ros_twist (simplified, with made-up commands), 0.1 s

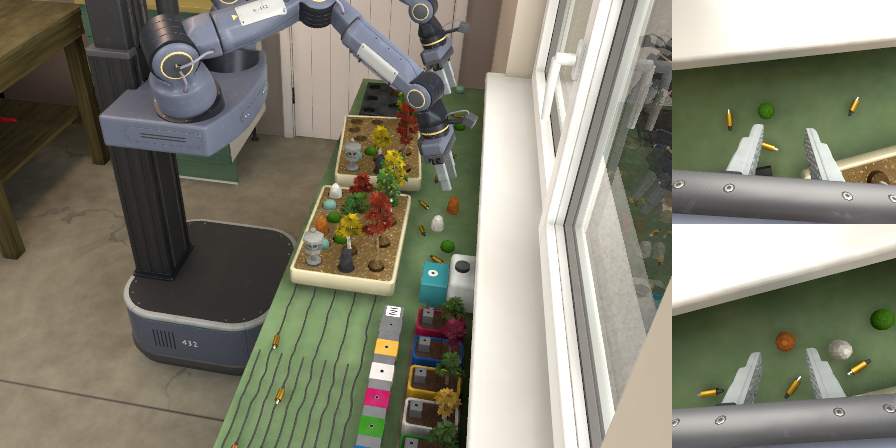R 680 -135 87, 34 -5 -94, -16 -99 0, 46. L 649 260 139, 40 -9 -91, -21 -98 1, 42. Base. Camera 676 -1444 917, -16 78 -60, 98 20 1

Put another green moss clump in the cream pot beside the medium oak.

right_twist: {linear: {x: 0.000, y: 0.000, z: 0.000}, angular: {x: 0.00, y: 0.00, z: 0.00}}
right_gripper: {position: 0.046}
left_twist: {linear: {x: 0.062, y: 0.060, z: -0.139}, angular: {x: 0.04, y: 0.21, z: 0.09}}
left_gripper: {position: 0.042}
cmd_vel: {linear: {x: 0.000, y: 0.000}, angular: {z: 0.00}}
